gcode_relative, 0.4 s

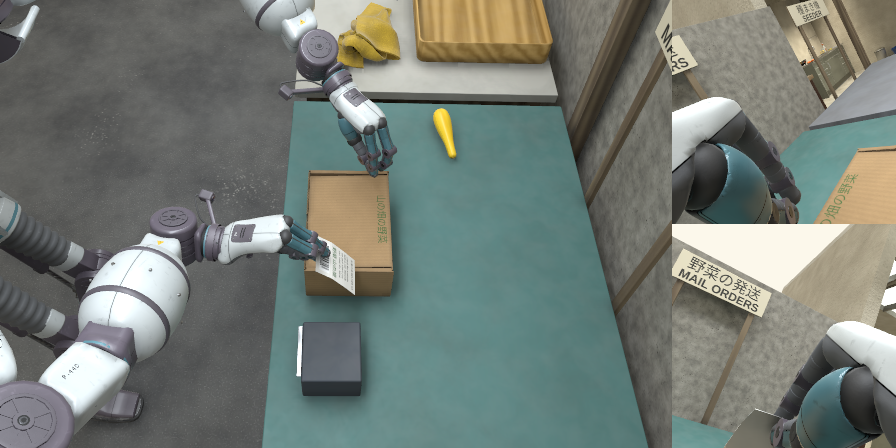R 706 -167 208, 78 2 -62, 61 -21 76, 0, tips 21 52 153, 25 69 154, 9 55 81. L 812 67 182, 28 -39 -88, -64 61 -47, 0, tips 21 -49 153, 30 -64 154, 6 -63 154. Base. Camera 750 -792 1168, -1 58 -81, 100 2 0

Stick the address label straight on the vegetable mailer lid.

T1 G91 G1 X23.1 Y93.4 Z1.3 A0.1 B-1.1 C0.5 S0.0
T1 M100 (thumb) 0.8 0.9 0.0
